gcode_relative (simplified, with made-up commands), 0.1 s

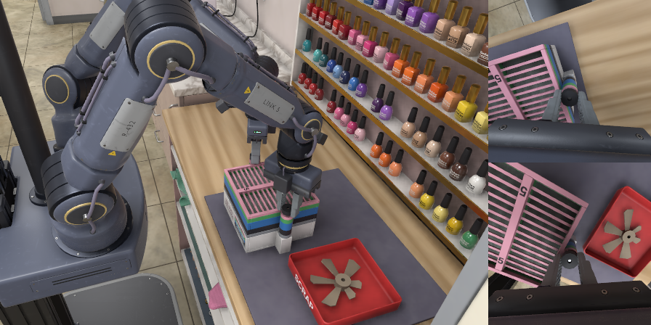R 465 -245 145, 1 0 -100, 53 -85 1, 25. L 467 -41 143, 0 0 -100, 37 93 0, 26. Base. Camera 141 -803 755, 29 74 -61, 94 -34 3

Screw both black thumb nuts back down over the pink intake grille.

T1 G91 G1 X0.0 Y0.0 Z0.0 A0.0 B0.0 C-11.6 S0.1
T2 G91 G1 X0.7 Y0.4 Z0.0 A0.4 B0.3 C-11.5 S0.0
